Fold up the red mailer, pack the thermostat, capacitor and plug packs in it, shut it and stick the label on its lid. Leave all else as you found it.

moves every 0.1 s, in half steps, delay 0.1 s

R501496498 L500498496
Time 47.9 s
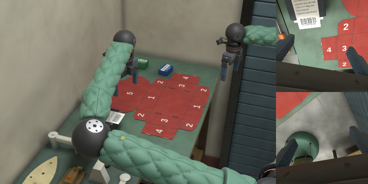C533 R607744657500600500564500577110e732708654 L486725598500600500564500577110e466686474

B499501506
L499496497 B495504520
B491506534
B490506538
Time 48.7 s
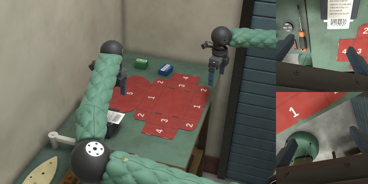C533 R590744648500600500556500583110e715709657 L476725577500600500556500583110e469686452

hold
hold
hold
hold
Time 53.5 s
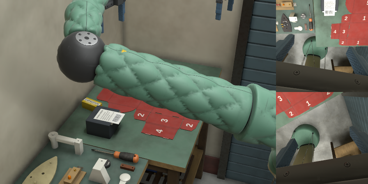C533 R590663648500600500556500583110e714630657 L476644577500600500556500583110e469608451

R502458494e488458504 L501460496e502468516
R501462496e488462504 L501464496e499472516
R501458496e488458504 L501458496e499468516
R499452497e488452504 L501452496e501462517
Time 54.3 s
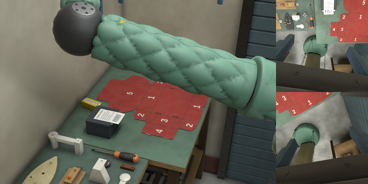C533 R590646648500600500556500583110e715613657 L476628577500600500556500583110e469590451

R501482496e488482504 L501482496e501492517
Re485490504
hold
hold
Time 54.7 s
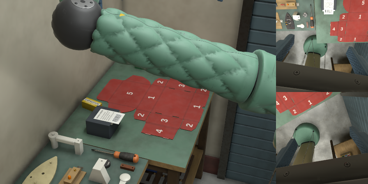C533 R590644648500600500556500583110e714609657 L475625577500600500556500583110e469587450

hold
R495496497500502500500 L505496496501498498500
R456506494492508497500 L516506498500492493500
R415518491487514494500 L528520502499484487500
R390528489484518492500e376458530 L531528504498478482500
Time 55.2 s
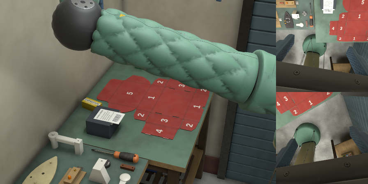C533 R587645648501600498558502581110e711607659 L477626577502600500554499584110e468587450

R384534490482520495500 L533532505499476480500
R389536491482522498500 L537528506499476480500
R396538491481524499500 L545526504499474480500
R397540492479526503500e397504513 L547526505497474479500
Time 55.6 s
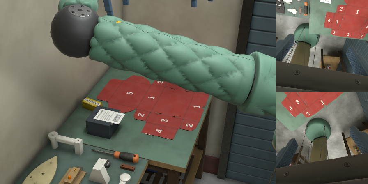C533 R560654647504598483571509570110e683601664 L484634579517598500537494593110e467594452

R401544494477528506500e402508509 L546526507497474479500
R404546496476528508500 L543530507497472479500
R403550498474530509500 L544532510498470477500
R409550499473530511500 L541534511498472477500e496540517
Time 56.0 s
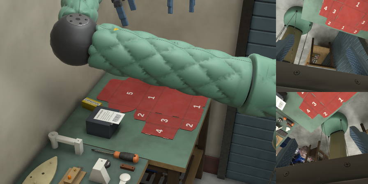C533 R542662646498595468581520555110e670602666 L493639581530595502519492598110e466599453

R415550501475528512500 L541534511498472477500e497536515
R428548503474528514500 L541530511497474479500e497540512
R437546501473528516500 L542528509497474479500e497544512
R444544501473528516500 L544528510499474480500
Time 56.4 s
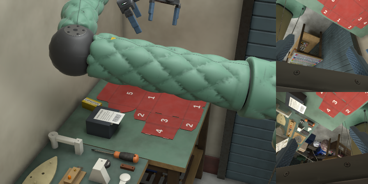C533 R523674647483586453588535532110e660610667 L501647584544590508497493600110e465605453

R451542498473526516500e468550501 L544530510499474480500
R455542499473526516500e476556501 L541530511499474480500
R458542501474526517500e484562499 L539530509499474480500
R464542500474528517500e484566499 L541530511501474481500
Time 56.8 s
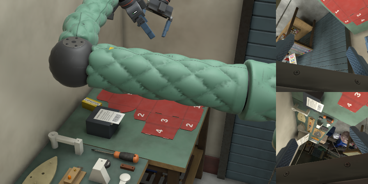C533 R512683647465573441588548507110e657620667 L510654587554583516478496597110e464612452

R468538501473528516500e492564497 L539528509501474481500
R474538502473528516500e491566496 L542528509499474480500
R479536506476528515500 L539528509498474482500
R481538507476530515500 L541530511498472482500
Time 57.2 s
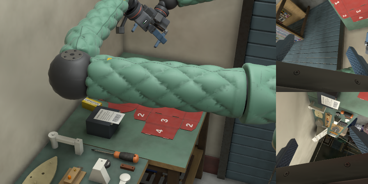C533 R505693648446556437581555480110e658632667 L518660590561575526459501591110e463619450

R484538509475530512500 L538532511499472483500
R488534511476530511500 L535530512498472482500
R490536515476532511500 L535532512498470482500
R493534514477532509500 L534532513497470483500
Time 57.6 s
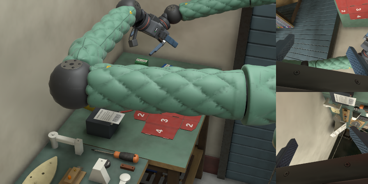C533 R501702651427538444567556451110e664647665 L527668593564566539440511579110e463626448

R496534517476532508500 L532536514495470482500
R498532518477532506500 L531536516495470482500
R499532519478532504500 L529538514495470482500
R499528519476532503500e504556486 L526542515495470482500
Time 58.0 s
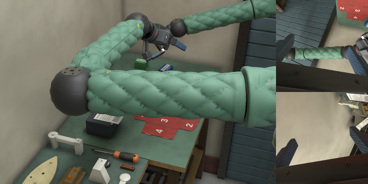C533 R500710655413526457550548428110e669658662 L534677597562560551426522564110e463630448

R501530517474532502500 L523544516493470481500e502514518
R499528519476532501500 L523544516493470481500
R501526520474532499500 L523542516493470481500
R502522518474532499500 L524544514494472479500
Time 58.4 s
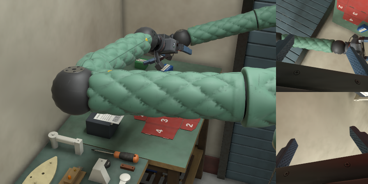C533 R500717660405519474531534411110e673669659 L539686601558554561418536545110e464629452

R503520514475530498500 L526542512497476479500
R503520514473530497500 L528542509498476477500
R502520516474530495500 L529540507500478478500
R504518512476530493500 L529536507501480477500
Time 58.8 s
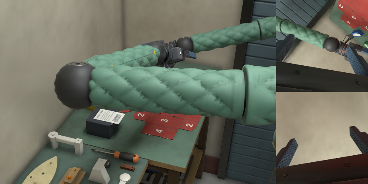C533 R500722664402517490513517402110e676677656 L543695604554548569418548531110e464629456

R505514511474530492500 L534534506502480475495
R506514509475530491500 L535532504502480475500
R507512507475532491500 L537528506504480476489
R508512506478532490500 L534528503506480477500
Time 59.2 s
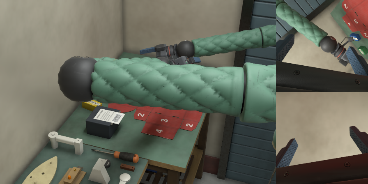C533 R501726667403524509489496401110e679687651 L550704606551536578425564519099e466628465

R509510504476530489500e486534481 L534528503507480476494
R509506501477530487500e482530483 L529528503506478477500
R512508501477532487497e481528485 L528530502504476479495
R514506500479532488500 L527530503505476482500
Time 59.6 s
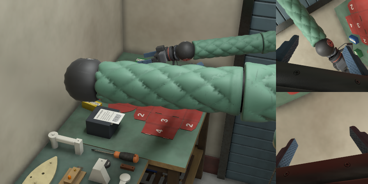C533 R503729668410535526467481408110e678693647 L556710607543525587435575510088e469635471

R516506498479532488500 L525534502505474482494
R516504498479532488500 L524536504504472483500e519560532
R518506498479532488500 L521536502503472485495
R519504496479532488500 L523540501502472487500
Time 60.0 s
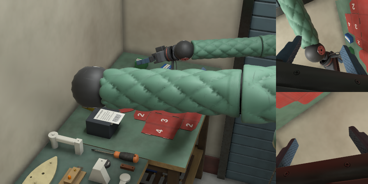C533 R506731669419545537447472420107e677697645 L561717608531519593443582502082e471644475

R521506494479532488500 L522542500501470488494
R522506496479532488500 L522542500502470489500e530572530
R522508493479532488500 L526542498501470488495
R520510492479532488500 L527540499501470488500
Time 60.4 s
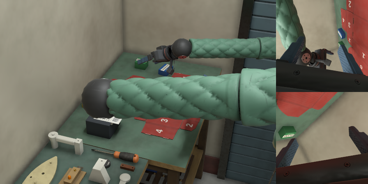C533 R510733669433558546428466439107e674700643 L565726609512516598451587492071e476658481

R518512491477532487497 L532538499502470489495
R519514489477530487500 L533536501502470489500e548586525
R519518486477528484500 L534534499503470488494e553586526
R519520486477528484500 L536532500506468487500e559590523
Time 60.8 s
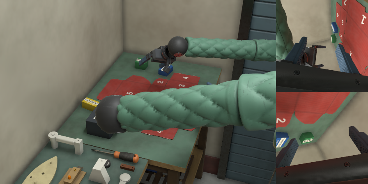C533 R514736667450571549414465463106e668703641 L571735610492515599461591483061e485675485

R516520484476528486500 L536532500506468487495e564592519
R516522484474528485500 L539532499507468486500e570592518
R515524481474526485500 L536530497509468487495
R515526481474526485500 L538530497512468486500
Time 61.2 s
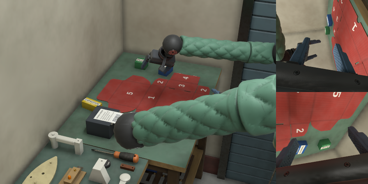C533 R518742664470586542405471490104e660707638 L580744610469513594477595479045e502699490

R515526481474526485497 L535532494512470486495
R515526481472524484500 L536532493513470487500e582574511
R516526479469522484500 L534532492515470488495e583568512
R515530481468522486500 L536534490517470489500e587566510
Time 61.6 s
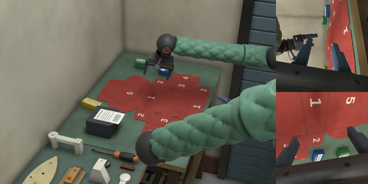C533 R521747661484594530402481510101e655709636 L586750610452510587489598483040e514712491

R517532482468522486500 L537536488517470489495e589564507
R517530482469522489500 L535536487520474492500e587556507
R517528485471520490500 L533534486521478494500e578546506
R511516488481512492500 L521520490514486497500
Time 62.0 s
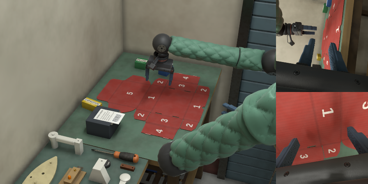C533 R525755657498600506405496531101e649714631 L594759608434502575499600496030e536727492

L509506494
R499496497500502500500
hold
hold
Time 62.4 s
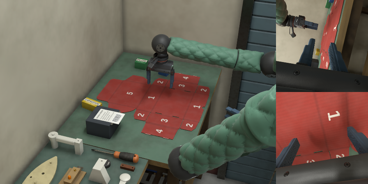C533 R525757656500600500406500535101e649714631 L596761607431500572500600500030e539729492

hold
hold
R501494496
R501492496 L501494496
hold
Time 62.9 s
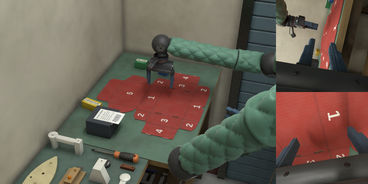C533 R526757656500600500406500535101e649714631 L596761607431500572500600500030e539729492

hold
hold
R501532498 L496540499
R501566498 L492576502e525516495
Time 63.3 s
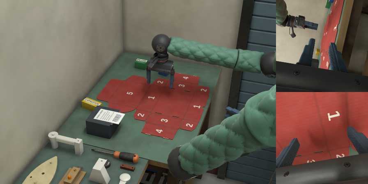C533 R525757656500600500406500535101e649714631 L596760607431500572500600500030e538729492

R501576496500498500500 L493562500
R499564497
R501546496 L499500497498500499500
R502528497
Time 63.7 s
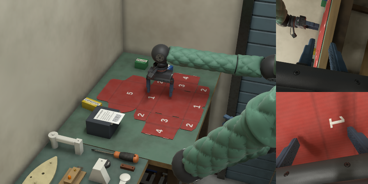C533 R525771656500600500406500534101e649717628 L595772607431499572500600501030e542731491

R501510498
R505508496 L501498498
R521508490e513512492
R540508483
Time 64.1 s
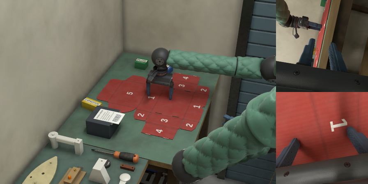C533 R526774656500600500406500534101e649718627 L595772607431500572500600500030e542731491

R554508481
R555508479
R554508476
R554510476
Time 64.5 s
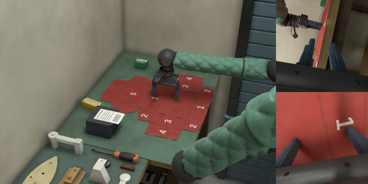C533 R534774653500600500406500534102e657720627 L595772607431500572500600500030e542731491

R553510478
R549510480
R534510484
R518510491500500500500
